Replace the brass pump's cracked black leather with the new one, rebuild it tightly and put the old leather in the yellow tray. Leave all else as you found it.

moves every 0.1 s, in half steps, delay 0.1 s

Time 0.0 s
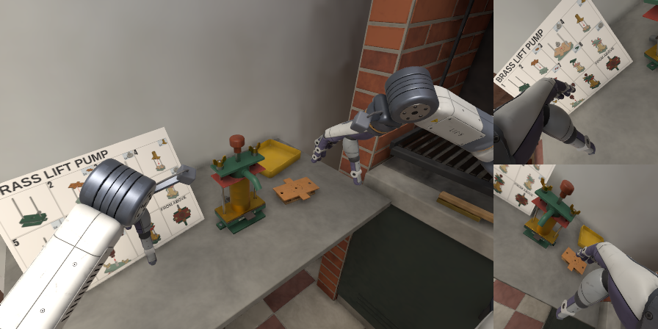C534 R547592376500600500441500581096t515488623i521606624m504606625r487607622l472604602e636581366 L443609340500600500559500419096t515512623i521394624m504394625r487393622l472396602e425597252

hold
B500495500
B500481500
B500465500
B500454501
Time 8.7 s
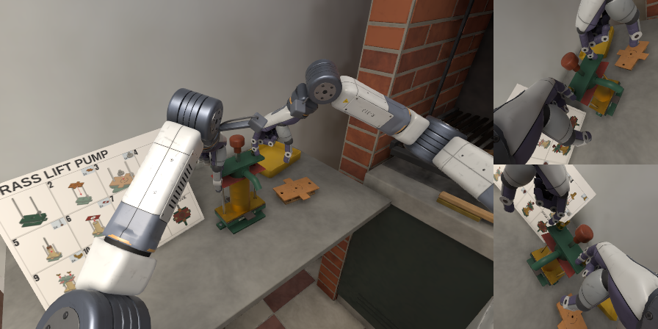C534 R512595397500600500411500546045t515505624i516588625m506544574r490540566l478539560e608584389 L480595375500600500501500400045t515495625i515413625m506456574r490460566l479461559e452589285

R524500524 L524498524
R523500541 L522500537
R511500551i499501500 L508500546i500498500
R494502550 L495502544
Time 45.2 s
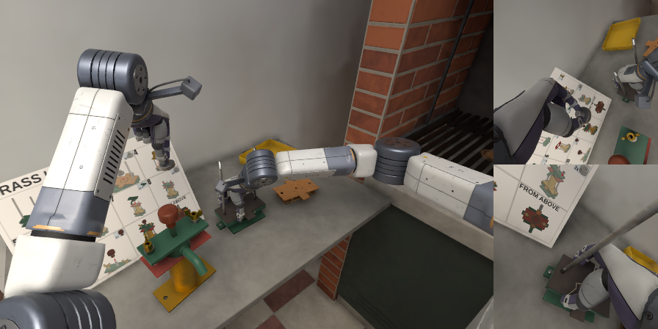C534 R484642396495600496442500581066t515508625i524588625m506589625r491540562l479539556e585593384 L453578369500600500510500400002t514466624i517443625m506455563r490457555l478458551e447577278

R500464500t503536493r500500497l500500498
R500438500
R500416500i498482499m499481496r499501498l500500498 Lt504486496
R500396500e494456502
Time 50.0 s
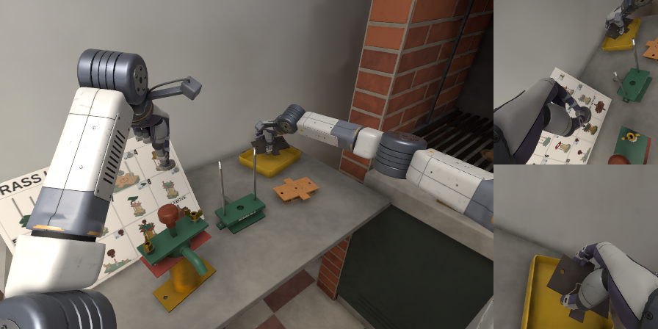C534 R512633475485597520464475590066t516507625i523588625m506588625r490543556l478542550e587590385 L453578369500600500510500400002t516465624i516442625m506455562r490457555l478458551e447577278

R500556500t501536493
R500552500
R500542500
R500524500
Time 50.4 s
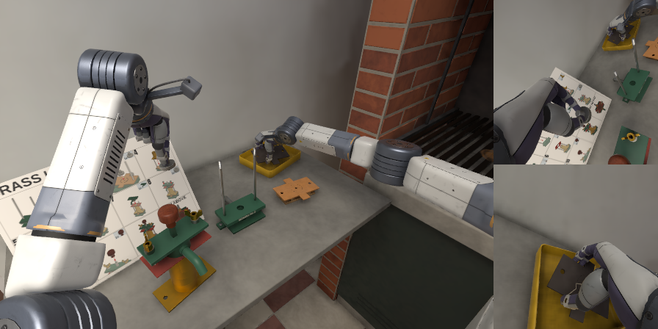C534 R512642475485597520464476590066t515507624i523588625m506588625r490543556l478542550e585594384 L453578369500600500510500400002t516465624i516442625m506455562r490457555l478458551e447577278

hold
Lt499486496i503515495
hold
hold
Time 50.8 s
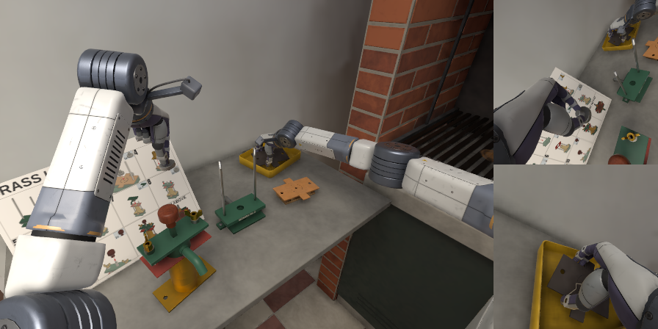C534 R512645475485597520464475590066t515507624i523588625m506588625r490543556l478542550e584596383 L453578369500600500510500400002t515465624i516442626m506455562r490457555l478458551e447577278

Rt501519499i500491500m500490499
Rt501500500i500499500m500499500
Rt500498500i500502500m500502500
Rt500497500i500505500m500504500
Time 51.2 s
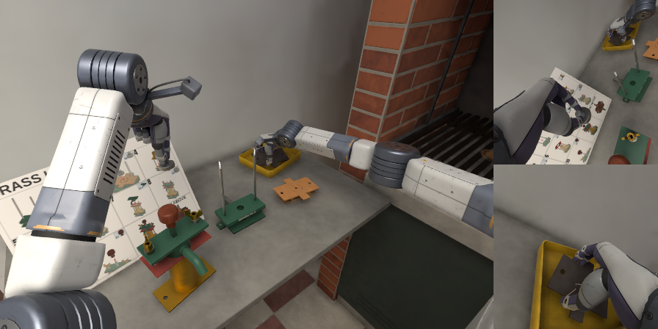C534 R512645475485597520464475590068t516505624i524588625m506588625r490543556l478542550e584596383 L453578369500600500510500400002t513465624i517442626m506455562r490457555l478458551e447577278

Rt500489499i500511500m500511500r500499502l500499501 Lt503486495
Rt500486499i500513500m500513500r500497503l501498505
Rt500491500i500506500m500507500r500498506l500499504
Rt500498501r500499504l501498504 Lt506486495
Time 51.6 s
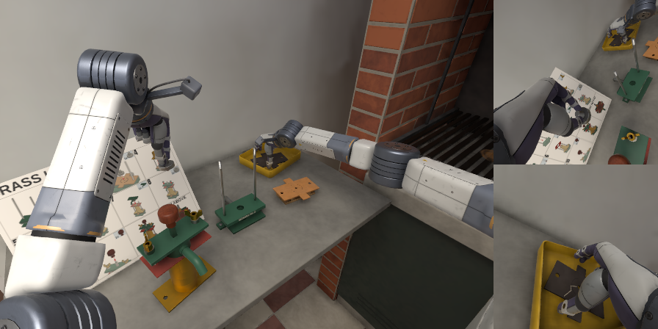C534 R512645475485597520464475590094t515492624i524602625m506601626r490541558l478540553e584596383 L453578369500600500510500400001t512465624i517442626m506455562r490457555l478458551e447577278

Rl500499504
Rt500502500r500500502l501499504
Rr500500502l500500503
Rr500500502
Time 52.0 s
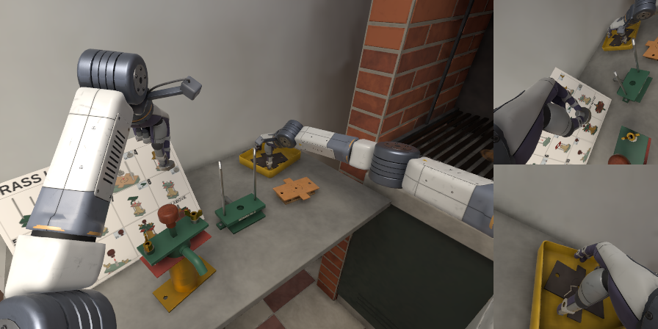C534 R512645475485597520464475590092t515493624i523600626m506601626r490540562l479539558e584596383 L453578369500600500510500400002t513465624i517442626m506455562r490457555l478458551e447577278

R500490500r500500502
R500470500r500500502
R500446500 Lt506486496
R502424499
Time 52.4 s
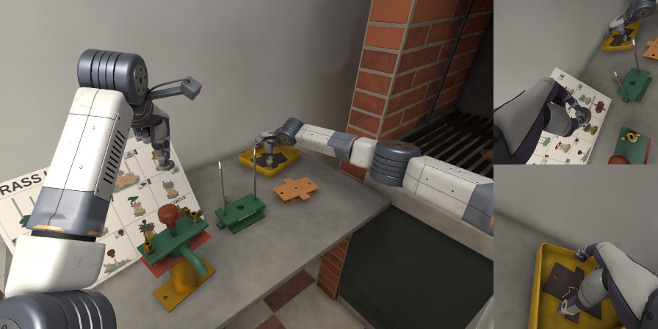C534 R512643475485597520464475590092t515493624i523600626m506601626r490540565l478539559e585595383 L453578369500600500510500400002t514465624i517442626m506455562r490457555l478458551e447577278

R505420490498498501500
R509434474496498499500
R516462451493498498500e569492514
R525484425491498497500e584504516 Lt500486495
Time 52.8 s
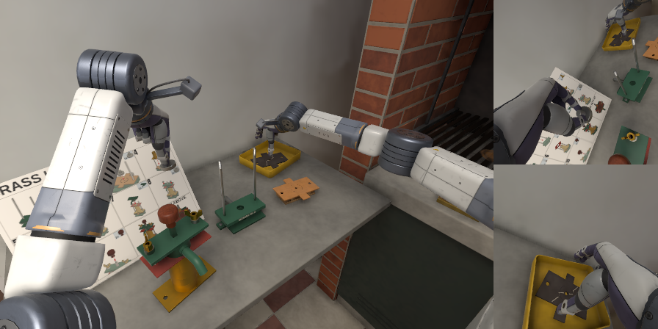C534 R512629473485597519463476590092t515493624i524600626m506601626r490540566l478539559e590589386 L453578369500600500510500400002t518466624i517442626m506455562r490457555l478458551e447577278

R531498405488496495500
R535504395488496493500
R535508389486494494500
R537508388483494493500
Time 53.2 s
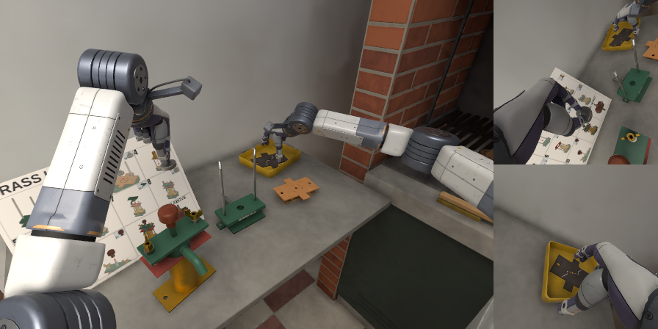C534 R518627457487598513461483591092t515493624i524600626m506601626r490540566l478539559e607589388 L453578369500600500510500400002t518465624i517442626m506455562r490457555l478458551e447577278

R537508388483494493500
R535508391483496493500
R532510398486496494500
R526514415488496495500 Lt499486495
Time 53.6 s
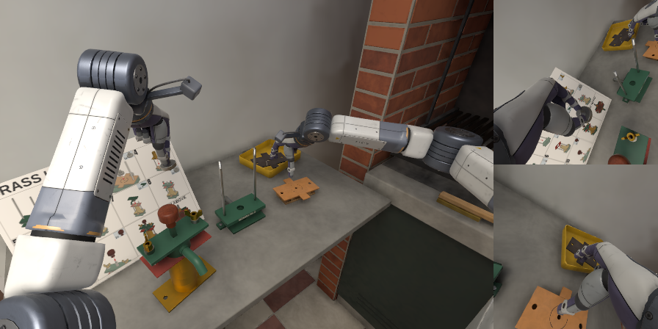C534 R525629436491600504458493590092t515493624i524600626m506601626r490540566l478539559e620589388 L453578369500600500510500400002t518465624i517442626m506455562r490457555l478458551e447577278

R519522438491498497500
R510532465493498498500
R506530486
R501518496
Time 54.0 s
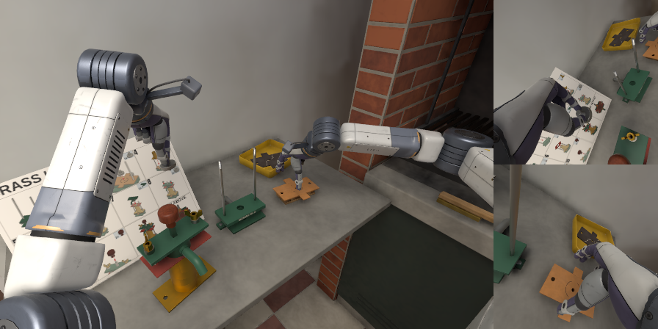C534 R529633422493600498456499590092t515493624i524600626m506601626r490540566l478539559e626591387 L453578369500600500510500400002t518465624i517442626m506455562r490457555l478458551e447577278

R499506498
hold
hold
R500512500t500505501i500496500m500496500
R500526500499500498500
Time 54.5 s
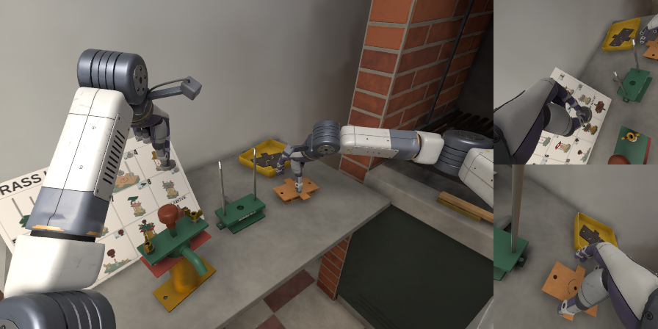C534 R529634422493600497456499590092t515493624i524600626m506601626r490540566l478539559e626591387 L453578369500600500510500400002t518465624i517442626m506455562r490457555l478458551e447577278

R500540500t500504500i500496500m500496500 Lt499487496
R500542500t500504500i500499500m500499500
R502538499t500515501i500494501m500493500r500500498l501500498
R502530499t500505501i500497500m500497500r499500500l501500500
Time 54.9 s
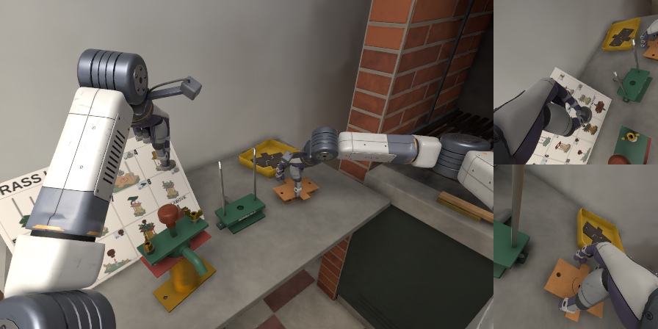C534 R529641422494600497456500590082t515499625i523595626m506596626r490540566l478539559e626594387 L453578369500600500510500400002t517466624i517442626m506455562r490457555l478458551e447577278

R500518500t500496499i500501499m500500499r500500501l500500501
Rt500491499m500503500
hold
hold
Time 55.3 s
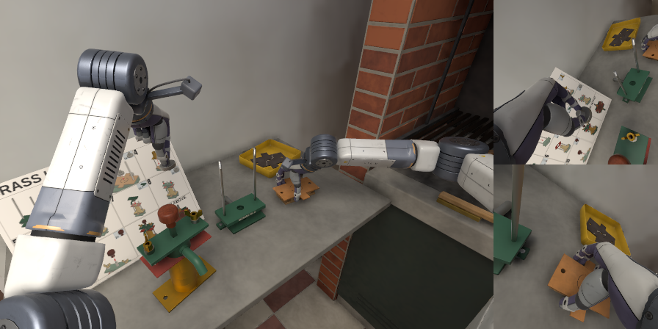C534 R529645422494600497456500590076t515502625i523594625m506594625r490540566l479539559e626595387 L453578369500600500510500400002t517466624i517442626m506455562r490457555l478458551e447577278

hold
R501498502500502500500t500504500i500494501m500495500
hold
Ri500495500m500495500
Rt500503500i500497500m500495500
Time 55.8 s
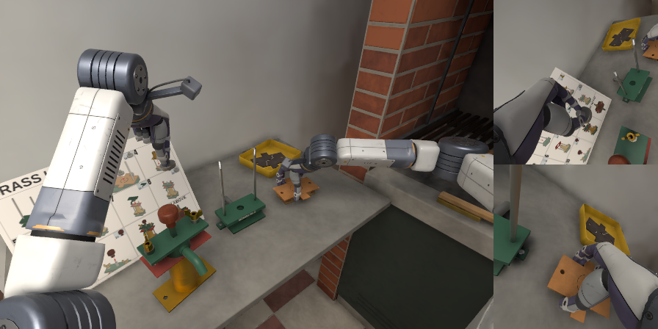C534 R529645422494600497457500590075t515501625i523591626m506591625r490540566l478539560e626595387 L453578369500600500510500400002t517466624i517442626m506455562r490457555l478458551e447577278

Rt500504500i500497500m500495500
Ri500496500m500495500
Rt500498500m500501500
Rt500507500i500499500m500497499
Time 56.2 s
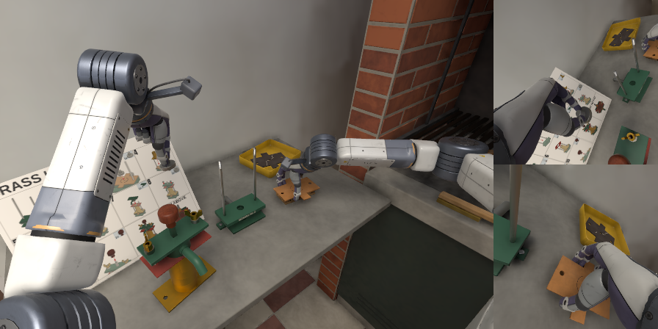C534 R529645422494600497457500590069t516503625i523587626m506587626r490540566l478539560e626595387 L453578369500600500510500400002t517466624i517442626m506455562r490457555l478458551e447577278

Rt500522499i500493500m500491498r500500497l501500498
R501496502t502535496i499487499m500484497
R501478502t502536495i499484499m500483497r500500497l501500497
R500456500t502536494i499481498m500480496r500500497l501500497
R495426497
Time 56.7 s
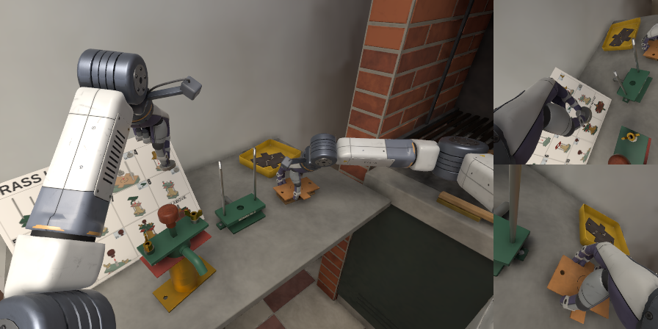C534 R530644423494600497457500590066t515506625i524587625m506587625r490540563l479539558e626595387 L453578369500600500510500400002t517466624i517442626m506455562r490457555l478458551e447577278

R488402493498498501500m499480496r500500497l500500498
R474388489500494500500r500500497l500500498
R464384486500492500500
R455388482500488500500t502537494r499501497l500501498
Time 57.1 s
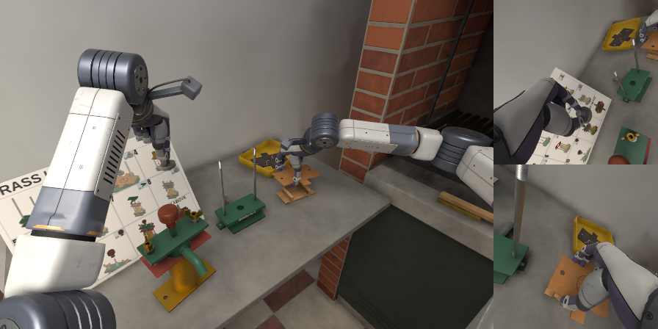C534 R528630422494600497456500590066t515505624i524586625m506586625r491540560l479539555e624588388 L453578369500600500510500400002t517466624i517442626m506455562r490457555l478458551e447577278

R450386482500488500500
R450388480500486500500
R447388479500488500500r500501499l500501499
R444394473500488500500
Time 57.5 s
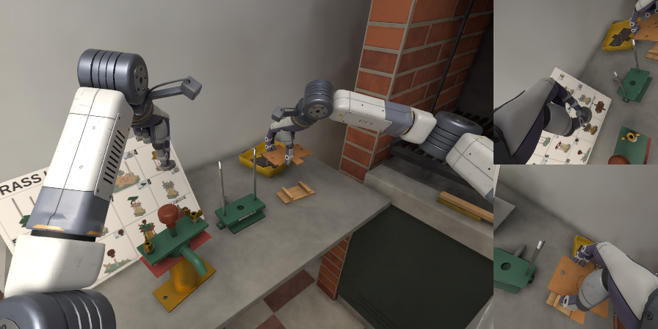C534 R520608419494600496450500586066t515505624i524586625m506586625r490541557l479540552e614579389 L453578369500600500510500400002t517466624i517442626m506455562r490457555l478458551e447577278

R433404466500490500500
R421428453500492500500r500502499l500501499
R407454443500494500500
R402478434
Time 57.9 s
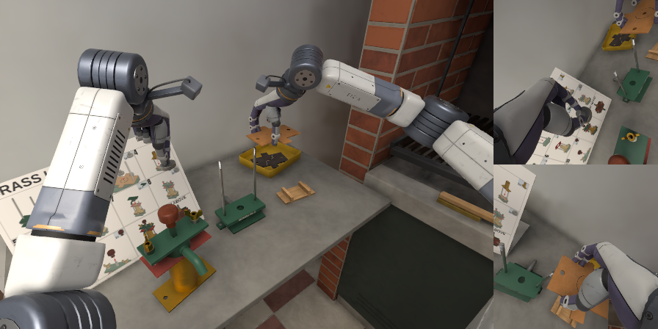C534 R509589413494600496443500582066t515505624i524586625m506586625r490542557l478541552e601570388 L453578369500600500510500400002t517466624i517442626m506455562r490457555l478458551e447577278

R404492433
R420504443
R436512457
R463522474
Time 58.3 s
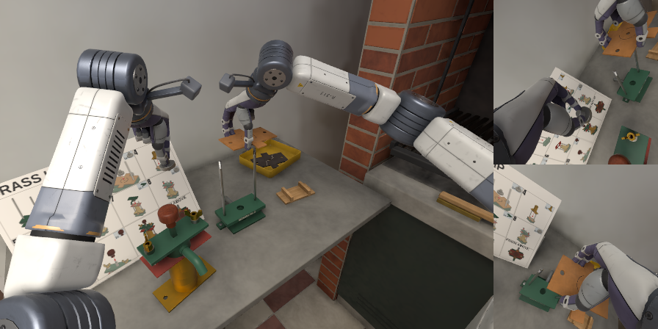C534 R489585399495600495442501581066t515505624i524586625m506586625r490543556l478542551e585566383 L453578369500600500510500400002t517466624i517442626m506455562r490457555l478458551e447577278

R482532489
R497526497
R500512500
hold
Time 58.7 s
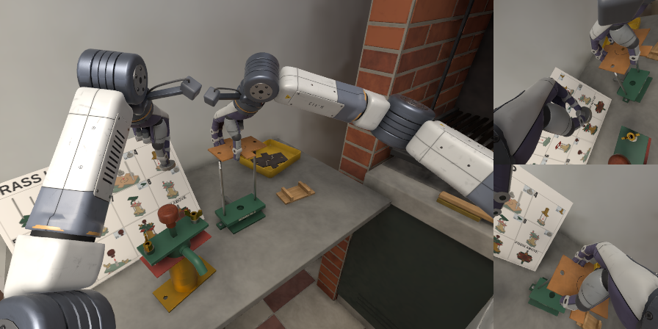C534 R484590396495600495442501581066t515505624i524586625m506586625r490543556l478542551e581568382 L453578369500600500510500400002t517466624i517442626m506455562r490457555l478458551e447577278

hold
R498508499503500497500
R498516499505502496500
R496522499505502494500
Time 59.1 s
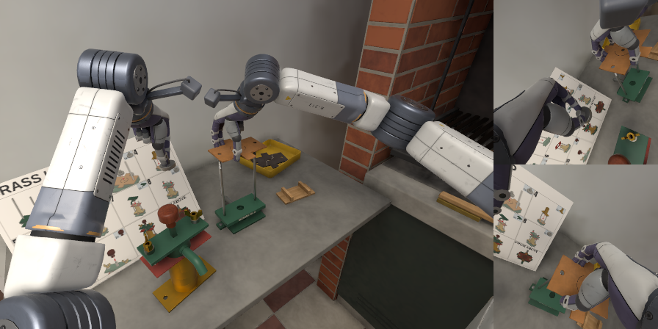C534 R484590396495600496442500581066t515505624i524586625m506586625r490543556l478542551e580568382 L453578369500600500510500400002t517466624i517442626m506455562r490457555l478458551e447577278

R498520501
R500520500
R500524500
R500538500
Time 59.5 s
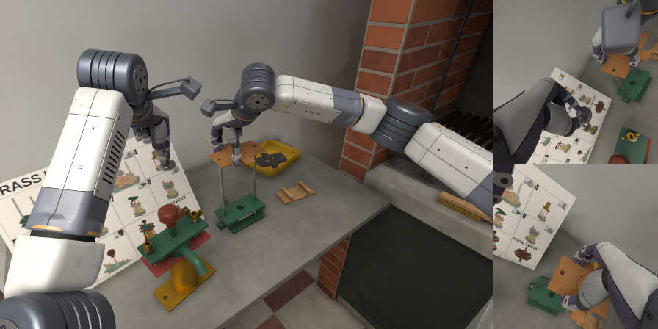C534 R483594396497600498443500582066t515505624i524586625m506586625r490543556l478542551e580569382 L453578369500600500510500400002t517466624i517442626m506455562r490457555l478458551e447577278

R500556500
R500582500
R500602500
R500612500
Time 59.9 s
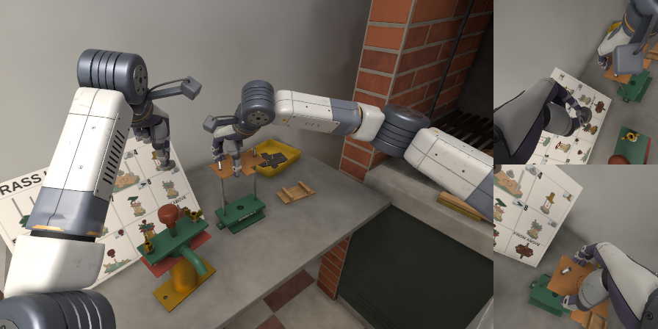C534 R483602396497600498443500582066t515505624i524586625m506586625r490543556l478542551e581574383 L453578369500600500510500400002t517466624i517442626m506455562r490457555l478458551e447577278

R500616500t503537494
R500612500e504562501
R500606500
R502588499
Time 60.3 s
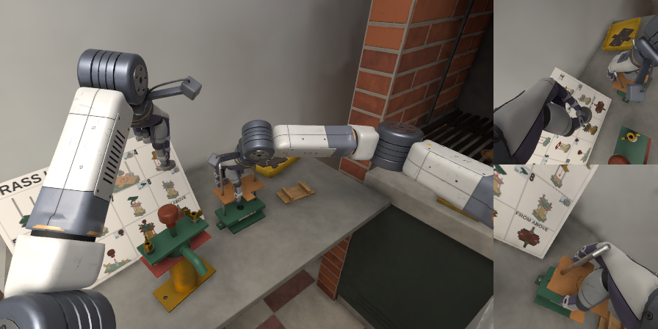C534 R483626396497600498443500582066t516505625i524586625m506586625r490543556l478542551e582585383 L453578369500600500510500400002t517466624i517442626m506455562r490457555l478458551e447577278

R500564500
R500540500
R499528498
hold
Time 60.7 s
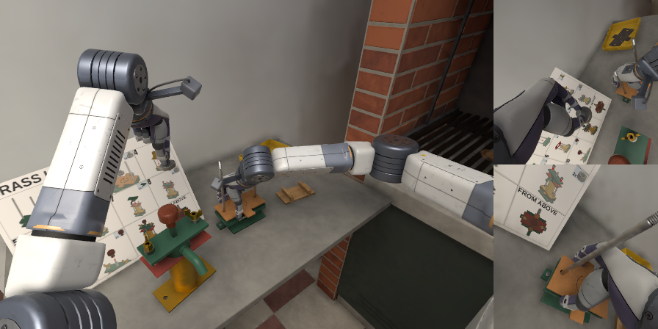C534 R483640396497600498442500582066t516505625i524586625m506586625r490543556l478542551e583592383 L453578369500600500510500400002t517466624i517442626m506455562r490457555l478458551e447577278

R500506500
hold
hold
hold
Rt501528497i498487499m500486498
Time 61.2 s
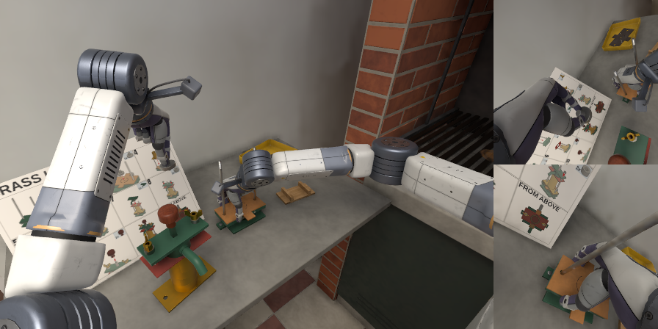C534 R483642396497600498443500582066t516505625i523586625m506586625r490543556l478542551e583593383 L453578369500600500510500400002t517466624i517442626m506455562r490457555l478458551e447577278

Rt500510500i499495500m500495500
Rt500499500i500501500m500501500
Rt500497500i501503500m500503500
Rt500496500i501505500m500505500
Rt500492500i500510500m500509500r500498504l501498504
Rt499495500i500507500m500507500l500499503
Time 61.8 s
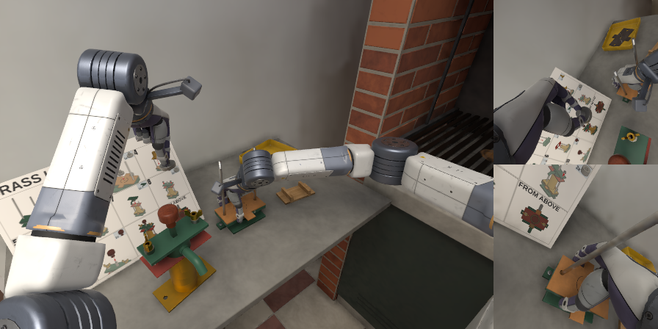C534 R483642396497600498443500582075t516500624i524591625m506591625r490543556l478542551e583593383 L453578369500600500510500400002t517466624i517442626m506455562r490457555l478458551e447577278

Rt499498500r500498507l501498505
Rr500500504l500500503
Rt500501500r500500504l500500503
Rl500500502
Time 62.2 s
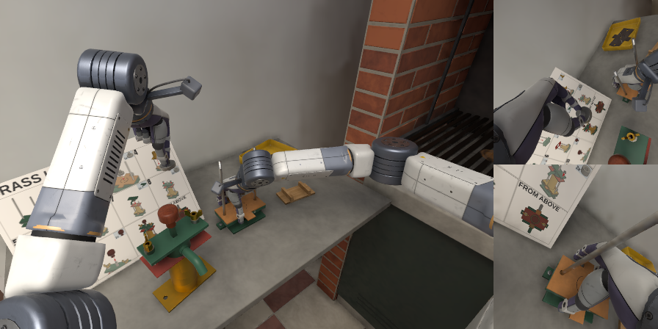C534 R483642396497600498443500582085t515497624i524597625m506596625r490541563l478540556e583593383 L453578369500600500510500400002t517466624i517442626m506455562r490457555l478458551e447577278

Rr500500502
R500496500l500500501
R500480500r500499501l500500501
R500460500r500499501
R500430500
